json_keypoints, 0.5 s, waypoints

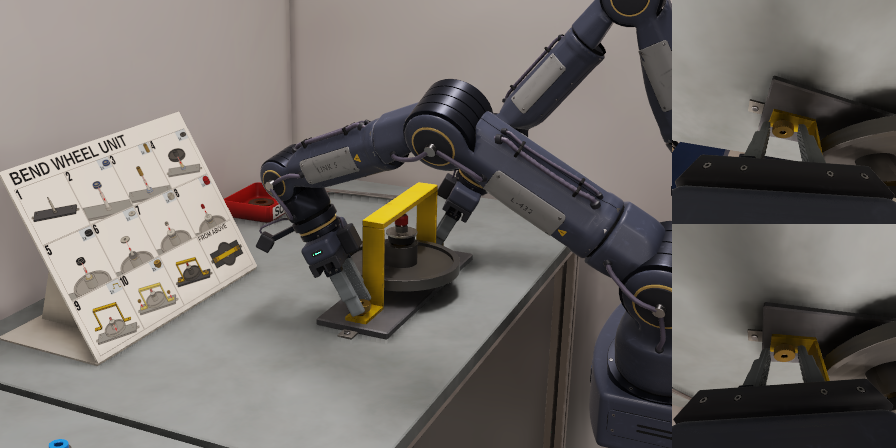R 513 -152 899, 46 11 -88, -23 97 0, 39. L 520 153 899, -46 -11 -88, 24 -97 0, 39. Base. Camera -108 1465 1527, 43 -84 -33, -89 -45 -1
{"right": {"points": [457.8, -164.6, 1005.2, 519.7, -180.4, 899.4, 506.0, -123.4, 899.2]}, "left": {"points": [574.8, 166.3, 1004.8, 527.1, 124.5, 898.8, 513.2, 181.5, 898.8]}, "base": [0.0, 0.0, 0.000]}

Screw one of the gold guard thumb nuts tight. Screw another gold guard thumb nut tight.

{"right": {"points": [472.5, -191.3, 1005.5, 533.6, -175.2, 899.4, 493.8, -132.2, 899.2]}, "left": {"points": [562.4, 192.1, 1005.6, 540.7, 132.4, 899.7, 501.0, 175.6, 899.7]}}
